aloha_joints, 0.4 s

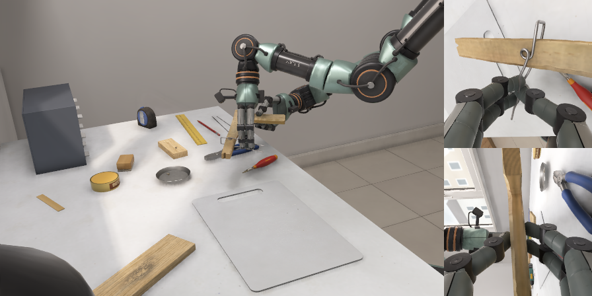R joints 28 -11 35 92 -65 61, 586 99 856, 30 95 0, 1 0 -100, 9, tips 0 -13 145, 12 13 146, -12 13 147. L joints 31 -4 74 -29 -111 97, 547 305 861, -12 41 -91, 22 -88 -42, 0, tips 0 5 145, 12 0 144, -12 -5 147. Torso joints 733. Camera 149 1296 1302, 39 -83 -39, -91 -41 -6
[0.537, -0.067, 1.294, -0.509, -1.931, 1.697, 0.00, 0.000, 0.005, 0.145, 0.012, 0.000, 0.144, -0.012, -0.005, 0.147, 0.496, -0.191, 0.613, 1.613, -1.143, 1.062, 0.07, 0.000, -0.013, 0.145, 0.012, 0.013, 0.146, -0.012, 0.013, 0.147, 0.733]

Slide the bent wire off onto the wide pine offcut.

[0.586, -0.062, 1.221, -0.471, -1.954, 1.830, 0.00, 0.000, -0.012, 0.135, 0.012, 0.011, 0.138, -0.012, 0.010, 0.139, 0.495, -0.190, 0.614, 1.614, -1.144, 1.063, 0.00, 0.000, 0.012, 0.132, 0.012, -0.006, 0.138, -0.012, -0.009, 0.137, 0.733]
